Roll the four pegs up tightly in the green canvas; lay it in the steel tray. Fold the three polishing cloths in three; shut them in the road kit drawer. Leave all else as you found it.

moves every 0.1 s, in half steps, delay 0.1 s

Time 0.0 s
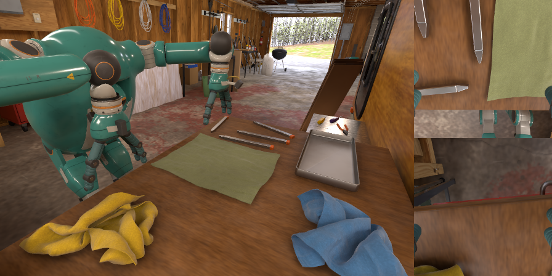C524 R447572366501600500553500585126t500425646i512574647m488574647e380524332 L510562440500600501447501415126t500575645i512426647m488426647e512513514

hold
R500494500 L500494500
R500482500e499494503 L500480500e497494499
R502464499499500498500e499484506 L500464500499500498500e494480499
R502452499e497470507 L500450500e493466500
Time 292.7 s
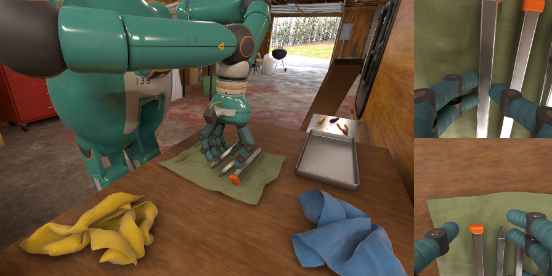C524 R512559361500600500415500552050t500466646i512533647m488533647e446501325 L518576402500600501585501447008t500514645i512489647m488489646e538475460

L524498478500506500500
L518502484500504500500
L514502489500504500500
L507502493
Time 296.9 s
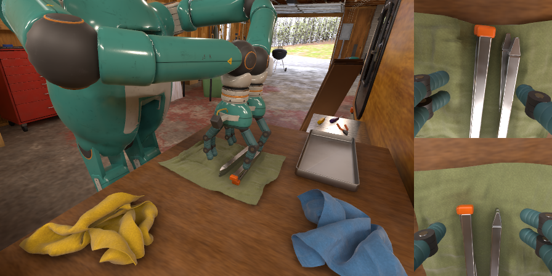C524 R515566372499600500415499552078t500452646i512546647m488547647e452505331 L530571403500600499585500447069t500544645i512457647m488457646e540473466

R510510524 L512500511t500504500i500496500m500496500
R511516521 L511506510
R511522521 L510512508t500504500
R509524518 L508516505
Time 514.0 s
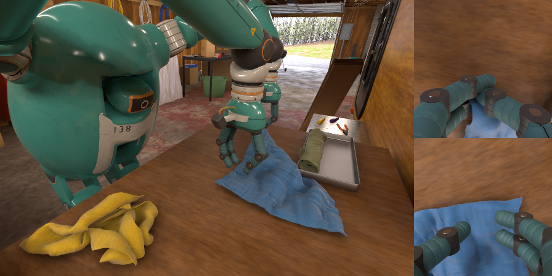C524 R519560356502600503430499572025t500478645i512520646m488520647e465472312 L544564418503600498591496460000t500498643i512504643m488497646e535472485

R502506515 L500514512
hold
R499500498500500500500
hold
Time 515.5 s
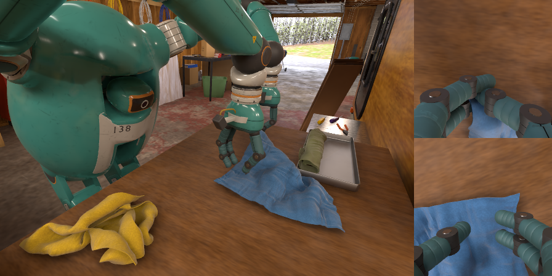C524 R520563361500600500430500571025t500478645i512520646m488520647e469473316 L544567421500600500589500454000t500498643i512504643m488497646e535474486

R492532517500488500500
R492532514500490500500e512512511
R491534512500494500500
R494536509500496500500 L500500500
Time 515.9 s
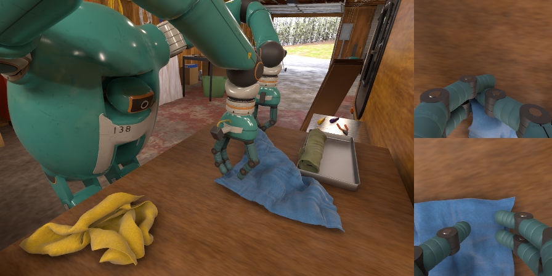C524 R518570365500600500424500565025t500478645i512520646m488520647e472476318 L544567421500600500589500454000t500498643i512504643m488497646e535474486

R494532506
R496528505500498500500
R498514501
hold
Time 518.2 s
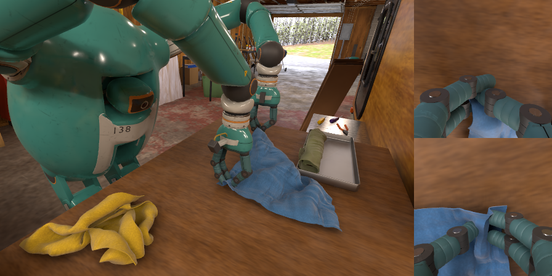C524 R517578367501600500422501563006t500488646i512512647m488511647e474481319 L544567421500600500589500454000t500498643i512504643m488497646e535474486

Rt500505500i500496500m500495500
Rt500505500i500495500m500495500
Rt500500499i500495500m500494500
R497508499t500500499i500494499m500496499
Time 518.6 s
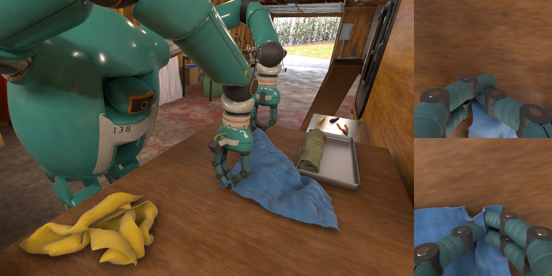C524 R517578367501600500422501563000t500492646i512507647m488507647e474481319 L544567421500600500589500454000t500498643i512504643m488497646e535474486

Rt500502499i500496499m500498499
R499506498t500514494i500492496m500491496
Rt500524487i500484491m500483491
Rt500531481i500478487m500477487
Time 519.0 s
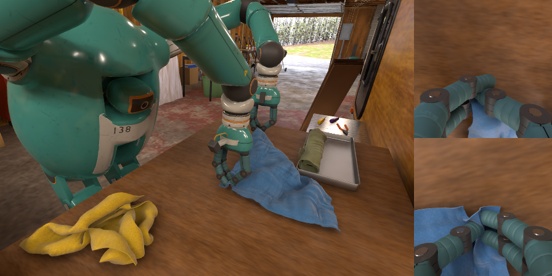C524 R517578367501600500422500563000t500491646i512505647m488505647e474481319 L544567421500600500589500454000t500498643i512504643m488497646e535474486

R500506500
R500506500t500528482
hold
R498508501
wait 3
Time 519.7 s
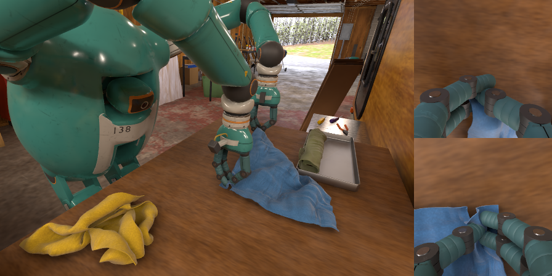C524 R517578367501600500422501563000t500494645i512504646m488502646e474481319 L544567421500600500589500454000t500498643i512504643m488497646e535474486

R500498500
R500496500
R500490500
R498482501
R500482500
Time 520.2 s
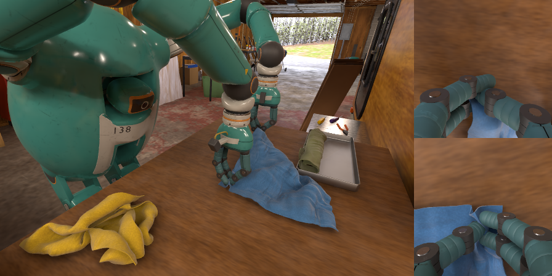C524 R517577367500600500422500563000t500494645i512504646m488502646e474481319 L545567421500600500589500454000t500498643i512504643m488497646e535474486

R500486500
hold
hold
hold
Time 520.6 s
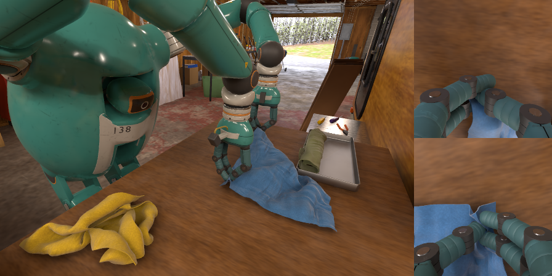C524 R516574367500600500422500563000t500494645i512504646m488502646e473479319 L545567421500600500589500454000t500498643i512504643m488497646e535474486

hold
hold
hold
R499502498
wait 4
R501490494 L500494496
R501480490499500498500 L501488490499502498500
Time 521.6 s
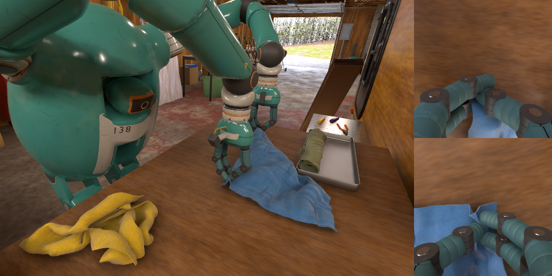C524 R516574367500600500422500563000t500494645i512504646m488502646e473479318 L544567421500600500589500454000t500498643i512504643m488497646e535474486

R499470487498498497500 L500480486498502497500
R498464482e484472489 L501476483498502497500
R499458479498498497500 L502472480498502497500
R501454476497496495500 L502470477498502497500
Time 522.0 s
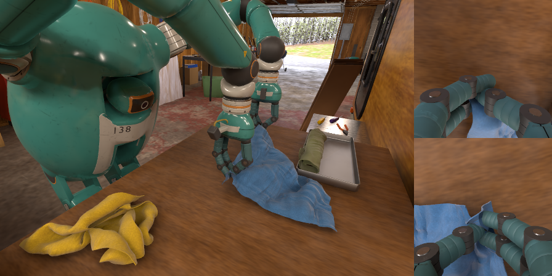C524 R516568364502600499422502562000t500494645i512504646m488502646e470475316 L545563418502600499588497453000t500498643i512504643m488497646e535472485

R500454477497496495500 L502466477497504495500
R500450474497498495500 L502464477495504496500
R501452476495498496500e476468491 L502464477495504496500
R501454476495496496500 L504464476496504493500
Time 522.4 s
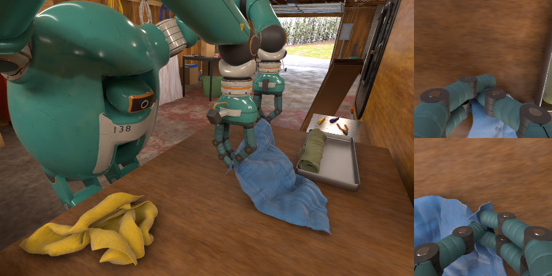C524 R516558358506600497421507561000t500494645i512504646m488502646e464469313 L545556413505600496587494451000t500498643i512504643m488497646e534470484

R501458476497496495500 L504464476496502493500
R504458476496498493500 L504464476496502493500
R503458475493498493500 L504460476495502491500
R505456474493498493500 L506458475495502491500
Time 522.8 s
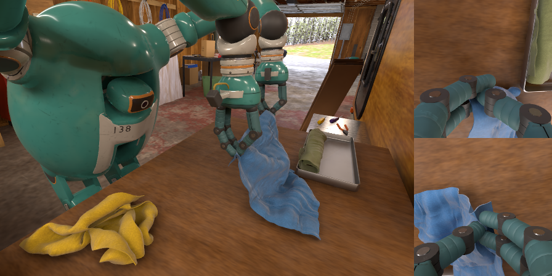C524 R517549354510599494420511558000t500494645i512504646m488502646e459463310 L546549408510599493586488450000t500498643i512504643m488497646e534467482

R506456472494496490500e472474494 L508454474494502490500
R508456471493496488500 L508452471493502488500e491478489
R508456471491496489500 L508450471493502488500
R506456472491498489500 L508452474493500488500
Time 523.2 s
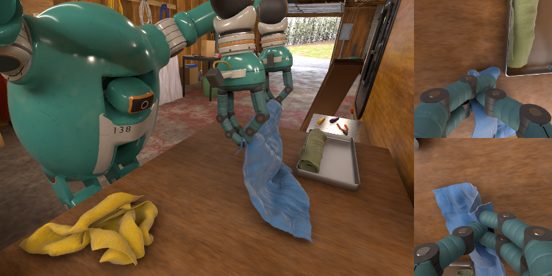C524 R518538347518598489420521556000t500494645i512504646m488502646e453458308 L548538402518598488584479450000t500498643i512504643m488497646e532464481

R506462472491498489500 L509456476495500489500
R508462474493496488500 L509456476495502489500
R507468477494496490500 L507462477494502490500
R506470480493498493500 L505466481494502490500
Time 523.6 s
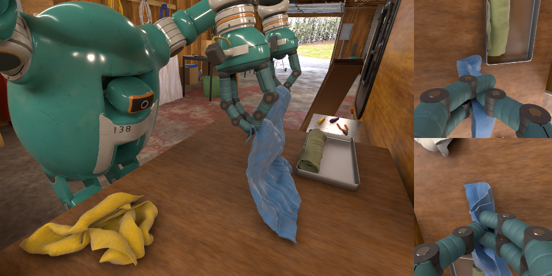C524 R520529341526595483420531552000t500494645i512504646m488502646e447454306 L550528396526595484581469450000t500498643i512504643m488497646e531460479

R505478485494498494500 L506474487496502493500
R504484491497498495500 L505482490497500495500
R501492494 L501490494
hold
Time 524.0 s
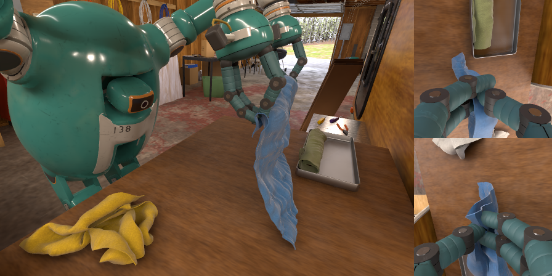C524 R521524337531593480421537549000t500494645i512504646m488502646e444453305 L552522393531593480579463451000t500498643i512504643m488497646e530459478

L500500500
hold
hold
hold
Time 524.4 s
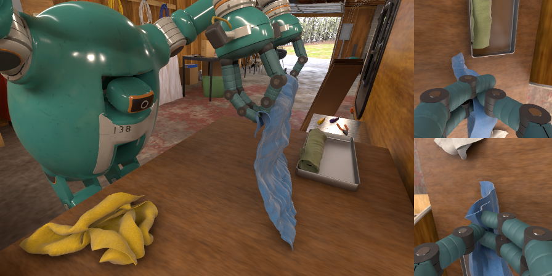C524 R521524337532593480421537549000t500494645i512504646m488502646e444453305 L552522392532593480579462451000t500498643i512504643m488497646e530458478

R501490502e504510491 L498490501e503504505
R499470503499500498500e506524475 L498470501499502498500e511510507
R498450501498500497500e505526471 L498450501498502497500e512506509
R498438501498500497500e503520479 L498440501e510500505
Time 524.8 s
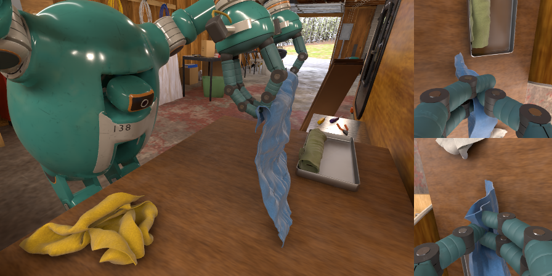C524 R521522337532593480421537549000t500494645i512504646m488502646e445455303 L551520393532593480578462451000t500498643i512504643m488497646e531460479

R498448501e502510492 L498448501499500498500e506494501
R500458500e498500501 L498458501e498486501
R500462500e495500508 L500462500e494486499
R502478499e495510510 L502476499501500502500e494494494
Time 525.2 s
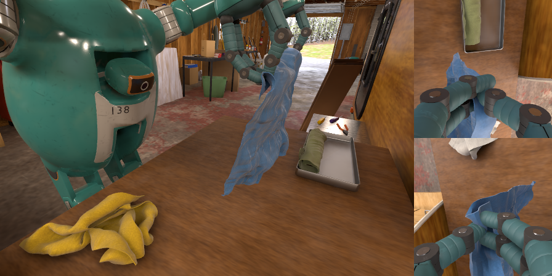C524 R521508337534592479422540549000t500494645i512504646m488502646e445457300 L551506393534591478577460451000t500498643i512504643m488497646e532458480

R505498497501500502500e496522512 L503496498503500505500e495506491
R505516497502500503500e505534504 L505516497503500505500e505524490
R503516498502500503500e508526497 L503518498
hold
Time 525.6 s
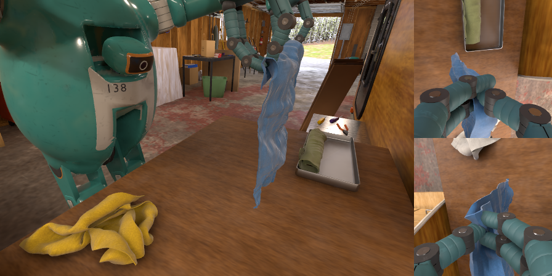C524 R521505337533592480422538549000t500494645i512504646m488502646e444461303 L551503392532592479578462450000t500498643i512504643m488497646e531459478

hold
hold
hold
R500500500
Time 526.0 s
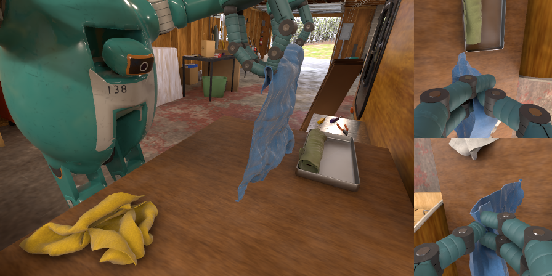C524 R521506337532593480421537549000t500494645i512504646m488502646e445462302 L552504393532593480578462450000t500498643i512504643m488497646e532460478

hold
L500498500
hold
hold
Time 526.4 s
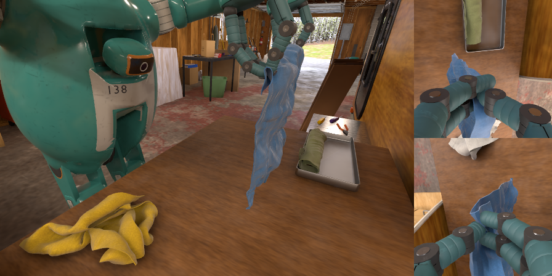C524 R521507337531593480421537549000t500494645i512504646m488502646e445462302 L552504392532593480578462450000t500498643i512504643m488497646e532460478

hold
hold
hold
hold
